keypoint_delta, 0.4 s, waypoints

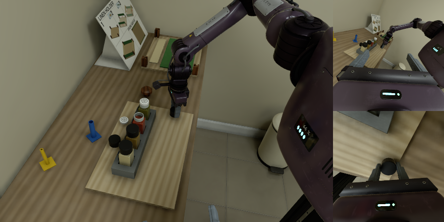R 87 767 790, 0 100 0, -25 0 97, 43. L 49 436 181, 2 16 99, 90 -44 6, 110. Camera 805, 5 70 71, 100 -7 0

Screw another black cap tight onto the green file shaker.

R479429492520499516478499485 L501500500499500500499499500
